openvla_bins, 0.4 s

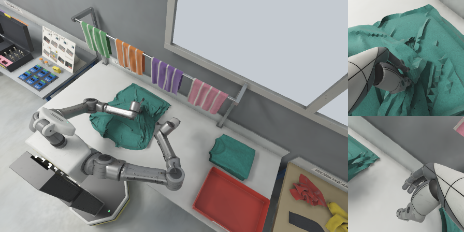R -14 85 1463, -7 46 88, 53 -73 43, 47, tips 13 19 134, 25 82 135, 7 82 135, -11 83 132. L -297 -42 1670, 39 39 84, 79 33 -52, 0, tips 19 -54 131, 28 -66 138, 6 -50 132, -11 -55 131. Base. Camera 1461, 11 -53 -84

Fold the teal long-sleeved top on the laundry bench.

128 128 128 128 128 128 117 128 128 128 128 128 128 128 128 128 128 128 128 134 130 127 128 128 128 22 126 140 130 128 125 128 128 124 128 128 126 128 128 128 128
